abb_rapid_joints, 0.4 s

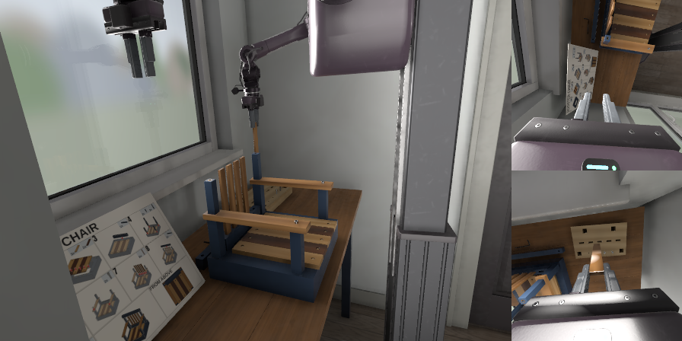R joints 98 75 -115 83 -73 4 -71, 446 -505 367, 0 -1 -100, -18 -98 1, 25. L joints 138 38 -125 110 -76 33 -120, 456 189 581, 0 0 -100, -100 8 0, 22. Torso joints 946. Base. Camera 57 740 546, 29 -91 -29, -96 -28 -7
T_ROB_R: MoveAbsJ [98.2,74.9,-114.8,83.0,-73.4,3.5,-71.3], vmax, fine, tool0;
T_ROB_R: g_MoveTo 24.8;
T_ROB_L: MoveAbsJ [137.9,38.4,-125.0,109.6,-75.7,32.8,-120.4], vmax, fine, tool0;
T_ROB_L: g_MoveTo 22.5;
Set_torso [945.8];
Set_base [0.0,0.0,0.0];

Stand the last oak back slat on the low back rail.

T_ROB_R: MoveAbsJ [101.7,67.8,-113.4,91.7,-77.3,3.9,-56.9], vmax, fine, tool0;
T_ROB_R: g_MoveTo 0.0;
T_ROB_L: MoveAbsJ [137.7,38.5,-124.9,109.8,-75.5,32.6,-120.2], vmax, fine, tool0;
Set_torso [947.2];
Set_base [-0.1,0.0,0.0];
